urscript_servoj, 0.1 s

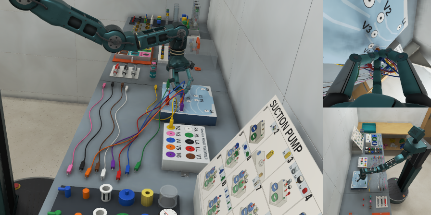R joints -3 56 49 -1 -103 90, 654 -71 90, 5 -65 -76, 1 -76 65, 2, tips 0 -3 149, 10 6 151, -12 7 151. Torso joints 628. Base. Camera 242 -1289 705, 23 85 -48, 97 -22 9
servoj([-0.0451, 0.9733, 0.8498, -0.0139, -1.7960, 1.5708])
rq_move(251)
set_thumb([0.000, -0.003, 0.149])
set_index([0.010, 0.006, 0.151])
set_middle([-0.012, 0.007, 0.151])
set_torso([0.628])
set_base([0.000, 0.000, 0.0000])

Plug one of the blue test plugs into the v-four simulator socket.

servoj([-0.0528, 0.9741, 0.8295, -0.0343, -1.7761, 1.5827])
rq_move(241)
set_thumb([0.000, 0.000, 0.147])
set_index([-0.021, -0.003, 0.128])
set_middle([0.018, -0.003, 0.129])
set_base([0.000, 0.000, 0.0001])
